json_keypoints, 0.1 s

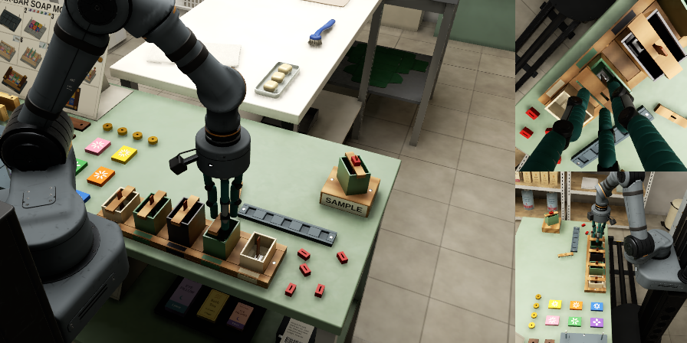R 342 -169 111, 0 0 -100, -2 100 0, 30. Base. Camera -326 -527 847, 71 31 -63, 42 -91 3
{"arm": {"points": [342.3, -168.9, 230.8, 342.9, -193.6, 110.7, 342.0, -143.6, 110.9]}, "base": [0.0, 0.0, 0.000]}

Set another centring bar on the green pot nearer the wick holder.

{"arm": {"points": [342.1, -168.9, 220.3, 342.7, -178.8, 100.3, 342.3, -158.8, 100.3]}}
